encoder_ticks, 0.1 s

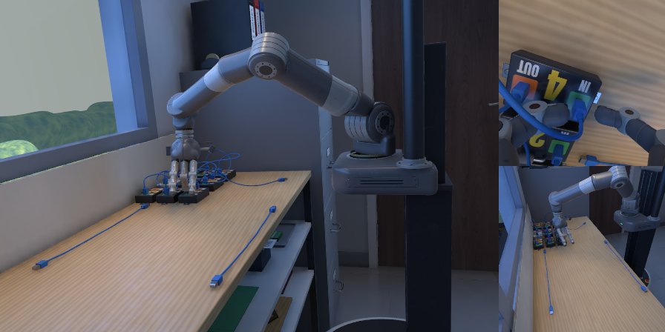R joints -47 54 -62 90 -100 -82 66, 657 105 45, 1 10 -99, -33 94 9, 28, tips 0 -26 157, 30 122 160, 0 25 160, -30 125 157. Torso joints 708. Base. Camera -11 1330 378, 33 -92 -19, -94 -32 -9
1516,2659,1347,3075,906,1111,2804,28,0,-26,157,30,122,160,0,25,160,-30,125,157,708,0,0,2048

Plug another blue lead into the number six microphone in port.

1460,2630,1314,3187,960,1243,2811,29,0,-27,158,30,125,156,0,25,160,-30,124,157,708,0,0,2048
